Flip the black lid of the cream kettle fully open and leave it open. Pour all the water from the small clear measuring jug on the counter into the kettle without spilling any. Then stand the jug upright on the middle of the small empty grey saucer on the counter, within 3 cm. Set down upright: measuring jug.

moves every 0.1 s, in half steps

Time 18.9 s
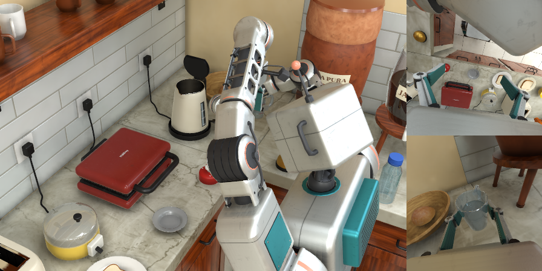C535 R567789718561539569575500433065e600724662 L537700549500600500454500411144e524673475

R440412441502470499500e506440476
R431412431501464497500e508442476
R426416429499460498500
R420418427499458498500
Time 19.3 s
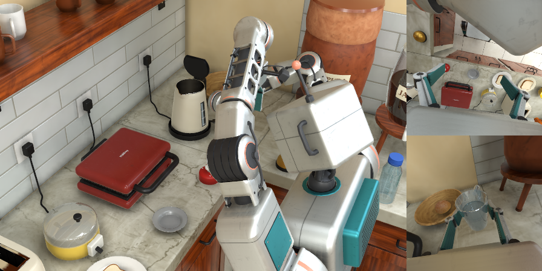C535 R558777709549538578585500447065e602714658 L538700549500600500454500411144e524673475

R418418425500458500500
R412420426500458500500e500466481
R408424427500456500500e499476485
R403426431500456500500e495488491
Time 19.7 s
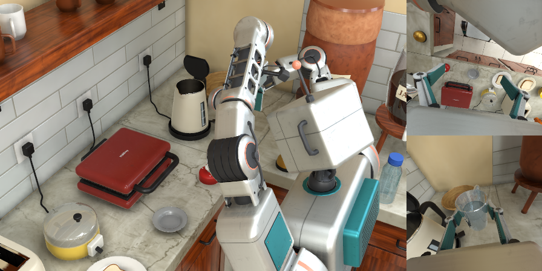C535 R542762695526538589596500472065e602707655 L538700549500600500454500411144e524672474

R400428434502454499500
R395428440502454499500
R390432448501456502500
R383438459501456502500e477522506
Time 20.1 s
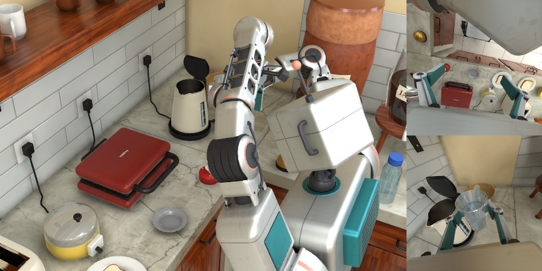C535 R527751686505538592600499495065e600706653 L537700549500600500454500411144e524672474

R376444468501456502500e470534511
R371452483500458500500e464544513
R368460499501460502500e457546509
R368472518503466501500e455544505
